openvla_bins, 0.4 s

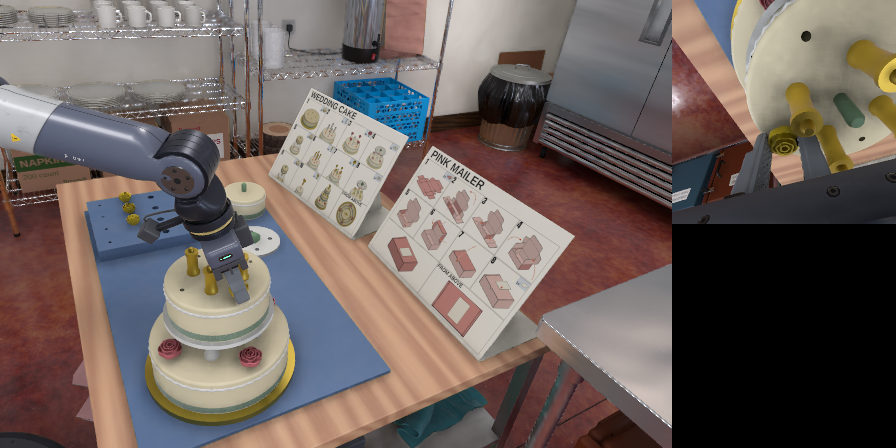R -150 97 761, 17 77 61, -41 -52 76, 27. Base. Camera 1502, 9 -84 -53

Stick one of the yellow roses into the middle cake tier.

128 126 127 128 128 128 89 128 128 128
